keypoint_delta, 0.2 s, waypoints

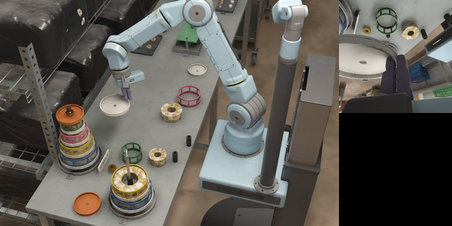R -192 1140 1334, 14 95 -27, 90 0 44, 2. Base. Camera 1382, -2 68 74, 100 3 0

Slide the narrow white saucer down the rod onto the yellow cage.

R505480449513500504502500504 B500500500
